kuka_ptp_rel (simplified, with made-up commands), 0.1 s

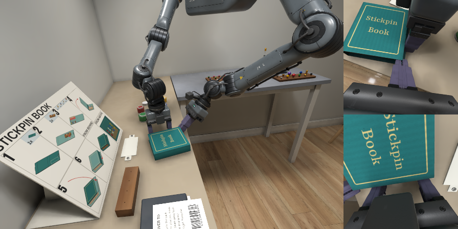R joints 38 -14 -51 38 -52 -63 27, 445 97 15, 0 0 -100, 95 -33 0, 71. L joints 25 47 -99 105 33 -40 -125, 360 143 31, 66 -24 -72, -32 -95 3, 2. Torso joints 727. Base. Camera 748 651 453, -49 -73 -48, -80 59 -8

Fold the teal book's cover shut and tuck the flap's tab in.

R: PTP_REL {A1 -0.02, A2 0.03, A3 0.01, A4 0.07, A5 -0.05, A6 -0.03, A7 0.04}
R: GRIP(70.5)
L: GRIP(0.4)
